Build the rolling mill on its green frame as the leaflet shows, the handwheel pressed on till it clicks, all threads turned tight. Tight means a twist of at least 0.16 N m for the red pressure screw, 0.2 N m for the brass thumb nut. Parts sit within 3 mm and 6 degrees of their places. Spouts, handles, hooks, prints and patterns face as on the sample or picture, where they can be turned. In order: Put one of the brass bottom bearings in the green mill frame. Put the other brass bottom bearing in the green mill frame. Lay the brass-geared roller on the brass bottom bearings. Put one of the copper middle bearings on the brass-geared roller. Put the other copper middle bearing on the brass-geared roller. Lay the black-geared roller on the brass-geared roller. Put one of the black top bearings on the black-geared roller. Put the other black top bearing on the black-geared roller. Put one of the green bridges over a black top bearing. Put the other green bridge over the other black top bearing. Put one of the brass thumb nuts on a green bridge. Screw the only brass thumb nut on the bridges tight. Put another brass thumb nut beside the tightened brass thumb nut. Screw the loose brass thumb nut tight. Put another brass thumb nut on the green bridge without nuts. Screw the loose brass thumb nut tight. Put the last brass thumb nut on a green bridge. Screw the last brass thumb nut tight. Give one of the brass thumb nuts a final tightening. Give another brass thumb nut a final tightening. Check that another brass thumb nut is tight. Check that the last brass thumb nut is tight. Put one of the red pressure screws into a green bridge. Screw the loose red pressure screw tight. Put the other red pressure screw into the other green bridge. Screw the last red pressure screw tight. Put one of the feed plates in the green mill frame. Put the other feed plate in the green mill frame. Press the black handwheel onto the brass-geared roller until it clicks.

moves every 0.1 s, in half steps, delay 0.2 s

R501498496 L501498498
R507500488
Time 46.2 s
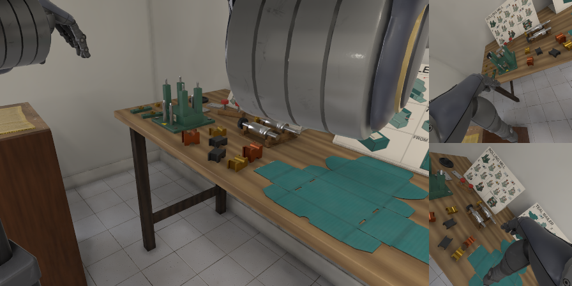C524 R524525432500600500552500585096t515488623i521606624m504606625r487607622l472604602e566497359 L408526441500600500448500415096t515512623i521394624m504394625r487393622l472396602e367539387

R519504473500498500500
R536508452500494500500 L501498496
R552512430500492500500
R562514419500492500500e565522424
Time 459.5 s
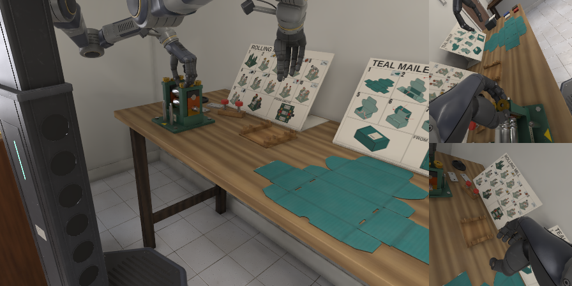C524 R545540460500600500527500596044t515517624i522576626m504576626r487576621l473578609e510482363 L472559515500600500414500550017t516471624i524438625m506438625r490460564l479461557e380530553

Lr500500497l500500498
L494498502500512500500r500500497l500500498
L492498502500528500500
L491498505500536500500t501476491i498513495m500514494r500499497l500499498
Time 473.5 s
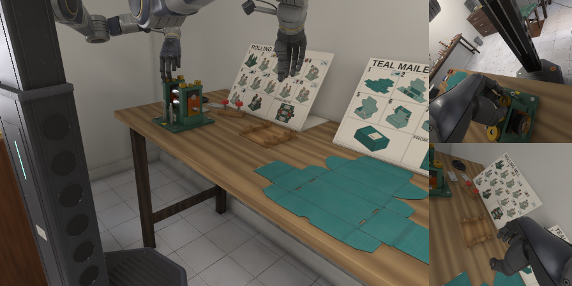C524 R546540460500600500527500596044t515517624i522576626m504576626r487576621l473578609e509482363 L455559539501600500505500600009t515463623i525431627m504447624r490457556l478458551e384518558

Lt503477490i497522493m500508495
L481500499t500492497i499508498m500503498
L482500495t499501500i499499500m499499500
L485500492t500502500i499497500m500498500
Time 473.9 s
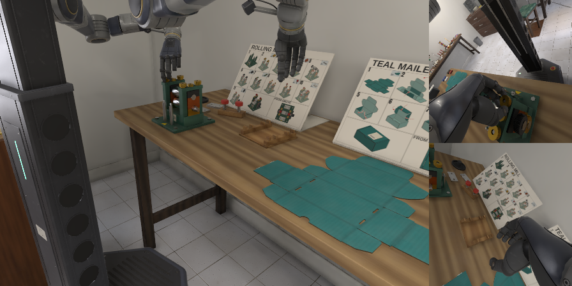C524 R546540460500600500527500596044t515517624i522576626m504576626r487576621l473578609e509482363 L455559538501600500506500600009t515464623i526431627m505447624r490457556l478458551e384518558

L485498492t500502500i499496500m500497500
L486484494t500503500i499495500m500495500
L486468494t500511501i499495499m501482501r500500503l501502504e498470509
L489462497t501511500i499499498m501482500r500501504l500501503e500452513
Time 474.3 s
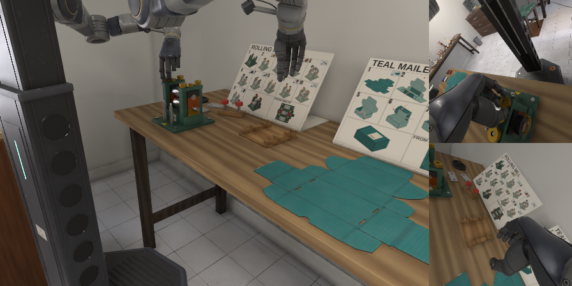C524 R545540460500600500527500596044t515517624i522576626m504576626r487576621l473578609e509482363 L454558538501600500506500600019t514469624i525427627m504442625r490457556l478458551e384518558

L496464499t501508501i499502499m502488501r500502507l501502506e503460510
L500478500t500502500i500503499m501498500r500501504l500501503
Lm501502500r499499503l500500503
L500500500t500499500r500500502l500500502
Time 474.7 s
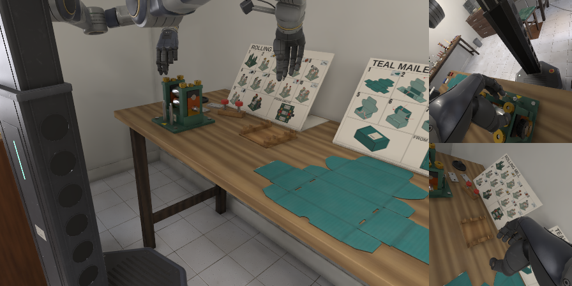C524 R545540460500600500527500596044t515517624i522576626m504576626r487576621l473578609e510482363 L453551537500600500506500600037t515479624i524427626m506426625r490459562l479460556e384511560

Lr500500502
L498496499
L501486502500490500500r500501501l501500501
L504474505500478500500
